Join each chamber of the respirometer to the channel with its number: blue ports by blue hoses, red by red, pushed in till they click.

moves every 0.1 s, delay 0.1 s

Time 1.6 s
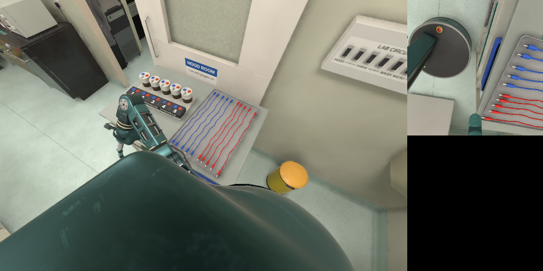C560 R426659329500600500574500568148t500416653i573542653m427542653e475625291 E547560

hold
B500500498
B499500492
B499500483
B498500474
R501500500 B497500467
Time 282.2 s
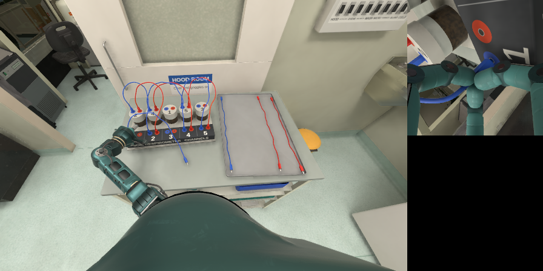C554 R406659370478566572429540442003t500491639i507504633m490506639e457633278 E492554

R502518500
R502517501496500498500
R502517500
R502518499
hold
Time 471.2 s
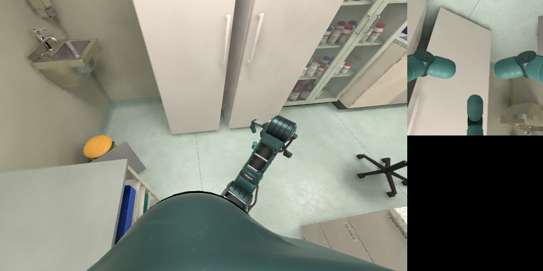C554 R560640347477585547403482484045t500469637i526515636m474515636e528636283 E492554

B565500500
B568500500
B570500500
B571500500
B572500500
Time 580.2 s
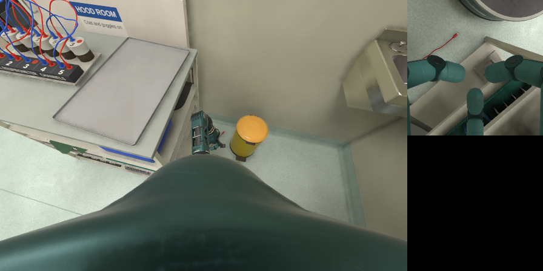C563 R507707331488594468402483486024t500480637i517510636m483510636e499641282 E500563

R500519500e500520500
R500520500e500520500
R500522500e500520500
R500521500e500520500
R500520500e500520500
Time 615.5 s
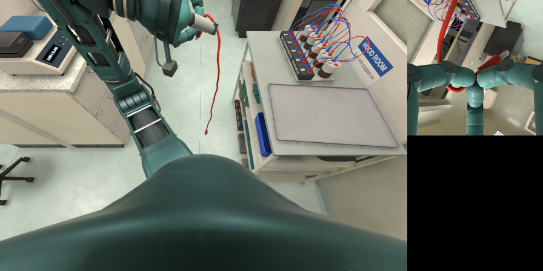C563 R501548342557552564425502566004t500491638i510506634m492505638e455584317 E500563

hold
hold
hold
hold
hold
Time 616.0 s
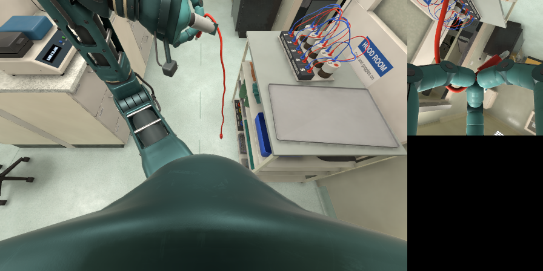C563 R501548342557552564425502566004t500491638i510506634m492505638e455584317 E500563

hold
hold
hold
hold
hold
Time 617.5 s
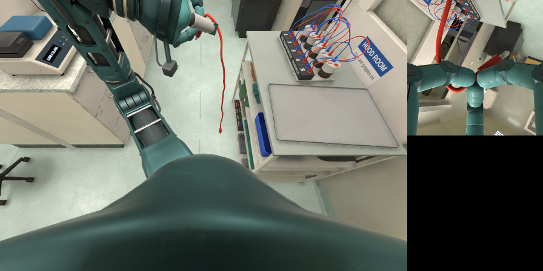C563 R501548342557552564425502566004t500491638i510506634m492505638e455584317 E500563

hold
hold
hold
hold
hold
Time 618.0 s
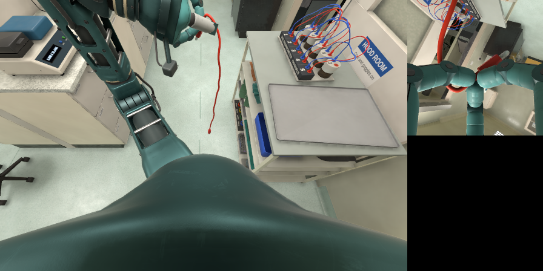C563 R501548342557552564425502566004t500491638i510506634m492505638e455584317 E500563

hold
hold
hold
hold
hold
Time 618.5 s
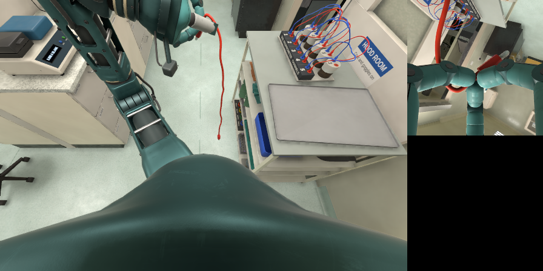C563 R501548342557552564425502566004t500491638i510506634m492505638e455584317 E500563

hold
hold
hold
hold
hold
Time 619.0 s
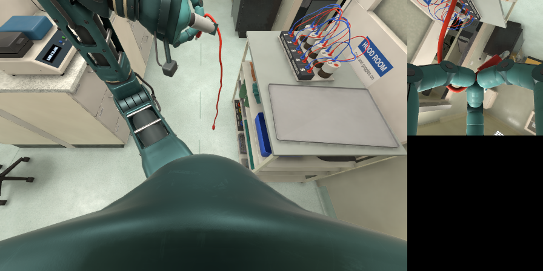C563 R501548342557552564425502566004t500491638i510506634m492505638e455584317 E500563

hold
hold
hold
hold
hold
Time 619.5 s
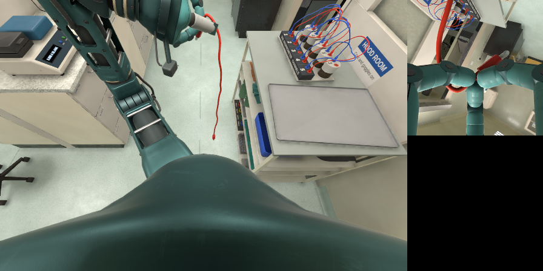C563 R501548342557552564425502566004t500491638i510506634m492505638e455584317 E500563

hold
hold
hold
hold
hold
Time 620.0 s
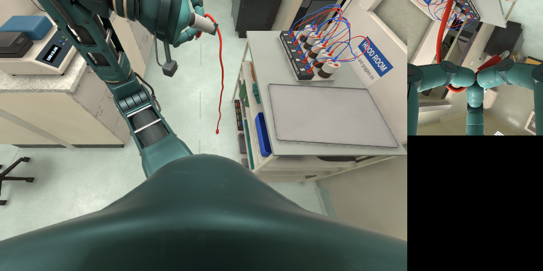C563 R501548342557552564425502566004t500491638i510506634m492505638e455584317 E500563

hold
hold
hold
hold
hold
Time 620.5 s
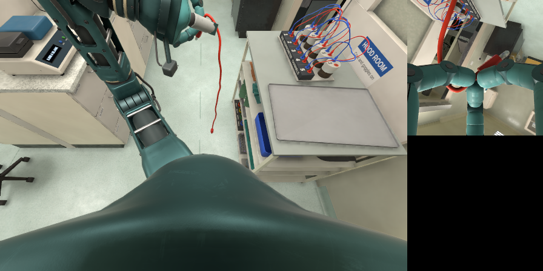C563 R501548342557552564425502566004t500491638i510506634m492505638e455584317 E500563

hold
hold
hold
hold
hold
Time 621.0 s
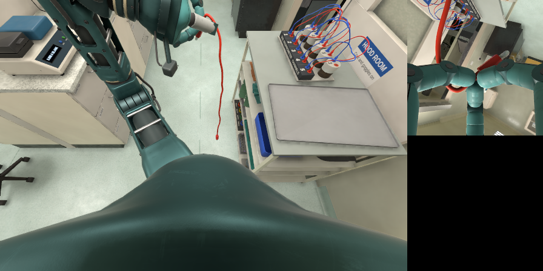C563 R501548342557552564425502566004t500491638i510506634m492505638e455584317 E500563

B501500500
B508500500
B519500500
B530500501
B540500501
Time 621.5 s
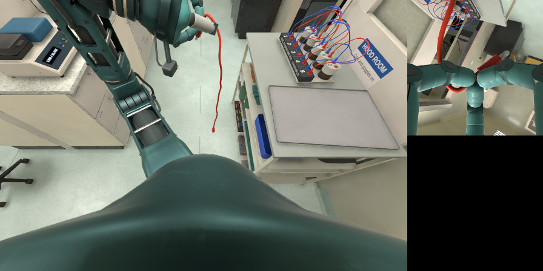C563 R501547343557552564425502566004t500491638i510506634m492505638e455584317 E500563

B549500501
B556500501
B562500501
B565500501
B566500501
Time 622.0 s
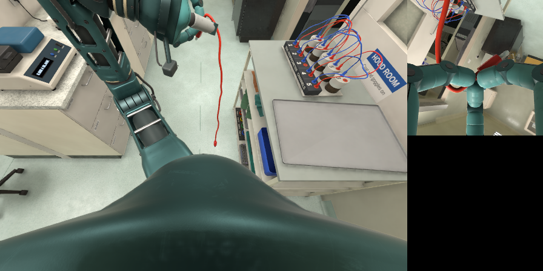C563 R501548343557552564425502566004t500491638i510506634m492505638e455584314 E500563

B566500501
B565500501
B560500500
B553500500
B545500500
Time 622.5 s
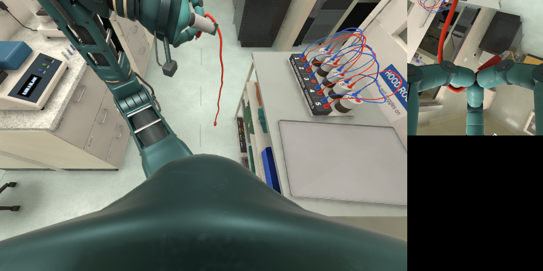C563 R501548342557552563425503566004t500491638i510506634m492505638e455584313 E500563

B537500501
B527500500
B516500500
hold
B501500500
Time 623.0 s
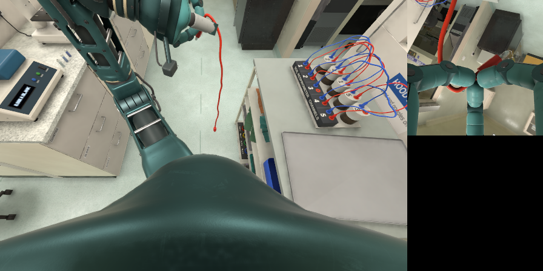C563 R501548342557552563425503566004t500491638i510506634m492505638e455584315 E500563

B501500500
B503500500
B504500499
B505500499
B506500500
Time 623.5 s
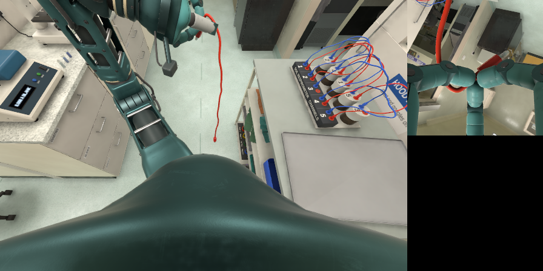C563 R501548342557552564425502566004t500491638i510506634m492505638e455584316 E500563

B507500500
B507500500
B508500500
B509500500
B509500500
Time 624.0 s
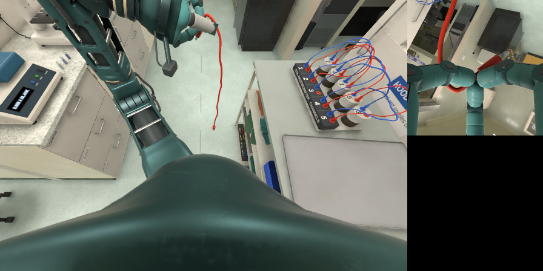C563 R501548343557552564425502566004t500491638i510506634m492505638e455584316 E500563

B510500501
B510500501
B510500500
B510500500
B511500500
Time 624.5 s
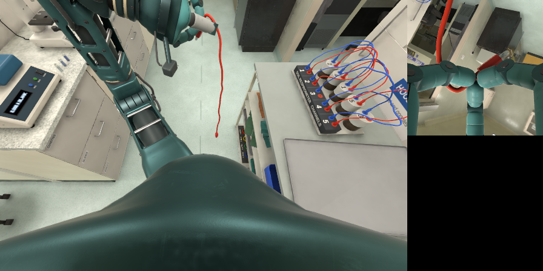C563 R501548343557552564425502566004t500491638i510506634m492505638e455584316 E500563

B511500500
B511500500
B511500500
B510500500
B509500500
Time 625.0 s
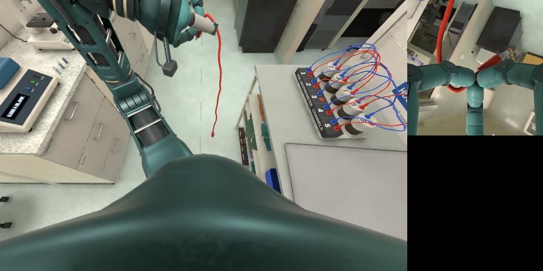C563 R501548342557552564425502566004t500491638i510506634m492505638e455584316 E500563

B509500500
B509500500
B508500500
B507500500
B506500500
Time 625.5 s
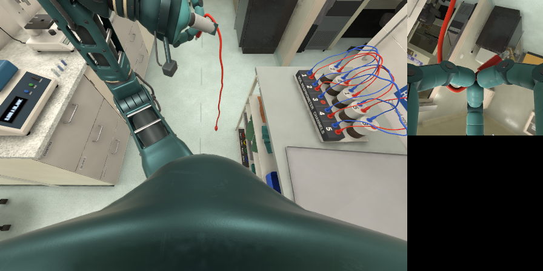C563 R501548342557552564425502566004t500491638i510506634m492505638e455584316 E500563

B505500500
B504500500
B503500500
B502500500
hold
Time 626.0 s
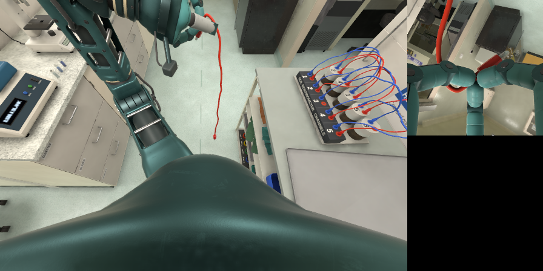C563 R501548342557552564425502566004t500491638i510506634m492505638e455584316 E500563

B501500500
hold
hold
B501500500
hold
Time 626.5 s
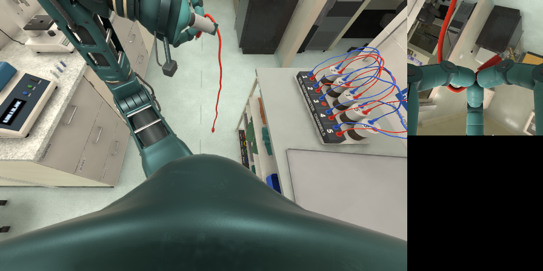C563 R501548342557552564425502566004t500491638i510506634m492505638e455584317 E500563

B502500500
B502500500
B503500500
B503500500
B503500500
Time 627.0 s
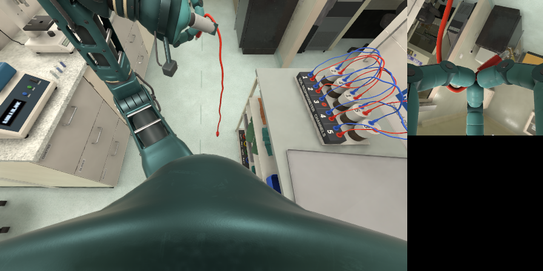C563 R501548343557552564425502566004t500491638i510506634m492505638e455584317 E500563

B503500500
B504500500
B504500500
B504500500
B505500500
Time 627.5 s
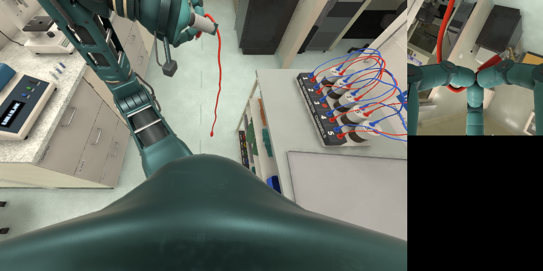C563 R501548342557552564425502566004t500491638i510506634m492505638e455584316 E500563

B505500500
B505500500
B505500500
B505500500
B505500500
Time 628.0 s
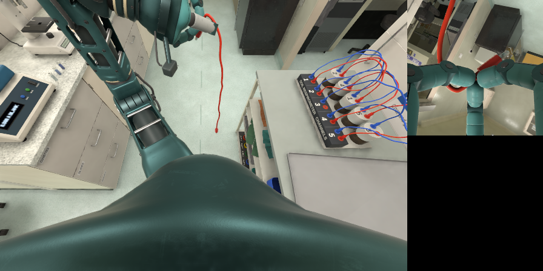C563 R501548342557552564425502566004t500491638i510506634m492505638e455584317 E500563

B505500500
B505500500
B506500500
B506500500
B505500500
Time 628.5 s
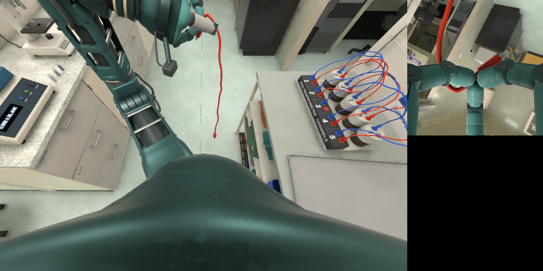C563 R501548343557552564425502566004t500491638i510506634m492505638e455584316 E500563

B505500500
B506500500
B506500501
B505500501
B505500500
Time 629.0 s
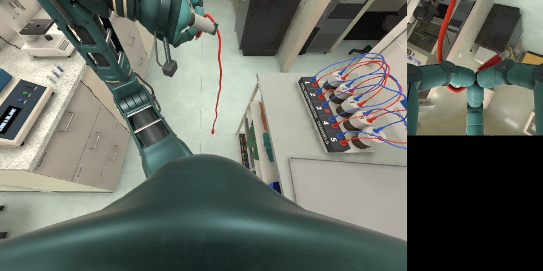C563 R501548342557552564425502566004t500491638i510506634m492505638e455584316 E500563

B505500500
B505500500
B504500500
B504500500
B504500500
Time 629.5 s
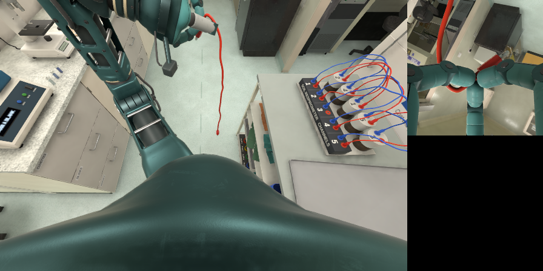C563 R501548342557552564425502566004t500491638i510506634m492505638e455584316 E500563

B504500500
B503500500
B503500500
B503500500
B503500500
